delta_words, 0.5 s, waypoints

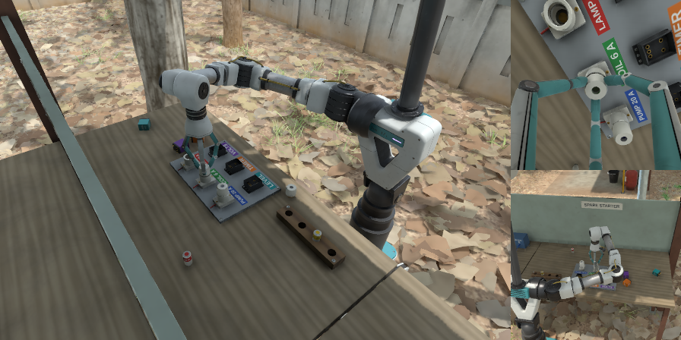R -168 694 813, 1 100 0, 94 -1 -35, 29, tips 0 -20 198, 18 9 199, -19 10 199. Base. Camera 775, 0 65 76, 100 -1 0

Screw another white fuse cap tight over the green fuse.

R right 1 up 1 near 1 cw 43 close 14t500518494i473490490m524486491 B500499500
